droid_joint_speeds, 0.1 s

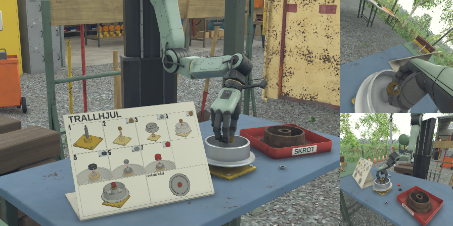R joints -24 11 89 -36 -88 72, 591 102 123, 1 0 -100, 64 -77 1, 36, tips 20 28 148, 31 82 150, 8 83 149, -13 51 67. Torso joints 828. Base. Camera 2029 -529 614, -93 27 -25, 28 96 0

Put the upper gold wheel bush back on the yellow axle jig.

[0.00, -0.01, 0.01, 0.00, 0.00, 0.00, 0.82, -0.003, -0.037, 0.010, -0.002, 0.016, 0.008, -0.005, 0.014, 0.005, 0.000, 0.000, 0.000, 0.000, 0.000, 0.000, 0.00]
